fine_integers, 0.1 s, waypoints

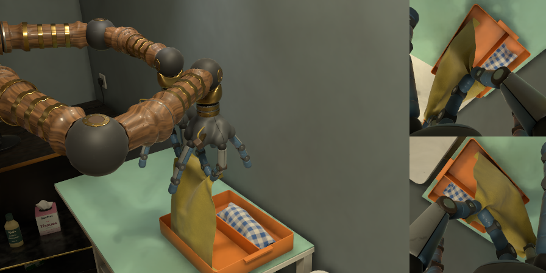R 581 -445 302, -1 1 -100, 0 100 1, 0, tips 0 -5 175, 121 0 175, 0 13 174, -115 0 177. L 576 -259 301, 0 0 -100, 9 100 0, 0, tips 0 -3 175, 116 0 177, 0 -21 175, -116 0 177. Base. Camera 31 -1411 900, 44 80 -40, 86 -51 -7
58082,-44456,30248,-9,-31363,-97,0,0,-519,17485,12104,-33,17537,-15,1314,17359,-11533,26,17730,57551,-25866,30126,1374,31367,75,0,0,-253,17490,11586,-20,17711,21,-2128,17484,-11587,-2,17712,0,0,0

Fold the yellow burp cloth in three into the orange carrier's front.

60578,-44370,27796,-25,-31391,-26,0,0,862,16463,12097,-32,17542,-8,-730,16001,-11512,25,17740,60152,-25789,27692,1497,31342,-12,0,0,-1783,16339,11626,-19,17689,20,260,16067,-11625,-1,17690,29,36,-9
